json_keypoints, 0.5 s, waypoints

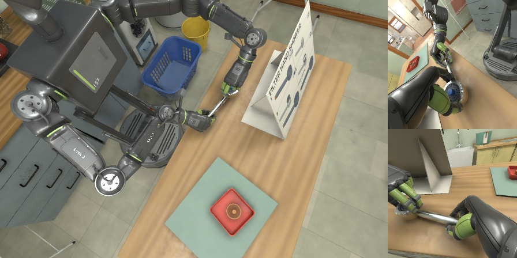R 507 64 13, 20 66 -72, 96 -28 0, 10, tips 16 28 124, 15 62 125, 7 45 63, -10 43 56, -22 42 51. L 546 205 44, 1 0 -100, 27 96 0, 61, tips 16 -9 125, 24 -84 126, 6 -86 125, -10 -43 56, -22 -42 51. Base. Camera 630 -249 783, -21 27 -94, 92 38 -9
{"right": {"points": [483.1, -15.8, 100.2, 492.3, 68.0, 13.4, 521.1, 59.5, 13.5], "thumb": [15.8, 28.5, 124.0], "index": [15.3, 61.9, 125.3], "middle": [6.6, 45.1, 62.9], "ring": [-9.8, 42.8, 56.1], "little": [-22.1, 41.8, 51.4]}, "left": {"points": [544.8, 205.3, 164.3, 556.8, 243.6, 44.3, 534.7, 166.2, 44.3], "thumb": [16.2, -9.1, 124.6], "index": [24.3, -83.5, 125.5], "middle": [6.3, -85.8, 125.4], "ring": [-10.5, -42.8, 56.0], "little": [-21.8, -41.7, 51.1]}, "base": [0.0, 0.0, 0.000]}

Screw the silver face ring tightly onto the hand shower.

{"right": {"points": [483.0, -16.5, 100.6, 496.8, 66.1, 14.0, 516.0, 60.5, 14.1], "thumb": [14.7, 33.5, 123.0], "index": [16.3, 58.0, 124.3], "middle": [6.6, 44.1, 65.5], "ring": [-9.8, 42.3, 57.6], "little": [-21.8, 41.4, 52.0]}, "left": {"points": [544.9, 204.6, 165.0, 564.4, 231.5, 45.0, 526.1, 177.9, 44.9], "thumb": [16.2, -47.2, 116.6], "index": [22.5, -65.9, 123.3], "middle": [6.2, -66.5, 121.8], "ring": [-10.7, -43.1, 55.7], "little": [-20.7, -40.6, 52.3]}, "base": [-0.1, -0.4, 0.000]}
